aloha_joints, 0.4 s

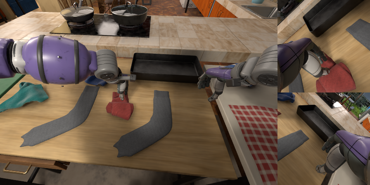R joints 120 76 -102 124 -121 55 -132, 479 -259 952, 0 0 -100, 98 19 0, 50, tips 15 15 124, 21 79 125, 4 80 125, -13 80 122. L joints 118 33 -111 103 60 -60 72, 527 71 878, -18 3 -98, -97 16 18, 22, tips 15 -29 125, 21 -66 126, 4 -65 125, -13 -66 121. Torso joints 425. Base. Head 0 49. Camera 167 0 1304, 66 0 -75, 0 -100 0
[2.062, 0.581, -1.930, 1.793, 1.055, -1.039, 1.257, 0.23, 0.015, -0.029, 0.125, 0.021, -0.066, 0.126, 0.004, -0.065, 0.125, -0.013, -0.066, 0.121, 2.091, 1.327, -1.781, 2.173, -2.116, 0.954, -2.301, 0.52, 0.015, 0.015, 0.124, 0.021, 0.079, 0.125, 0.004, 0.080, 0.125, -0.013, 0.080, 0.122, 0.425, 0.000, 0.000, 0.000, 0.001, 0.850]

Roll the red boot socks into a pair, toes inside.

[2.001, 0.693, -1.945, 2.044, 0.619, -1.058, 1.502, 0.23, 0.015, -0.029, 0.125, 0.021, -0.066, 0.126, 0.004, -0.065, 0.125, -0.013, -0.066, 0.121, 2.091, 1.326, -1.781, 2.173, -2.117, 0.955, -2.300, 0.52, 0.015, 0.014, 0.124, 0.021, 0.079, 0.125, 0.004, 0.080, 0.125, -0.013, 0.081, 0.122, 0.425, 0.000, 0.000, 0.000, 0.002, 0.849]
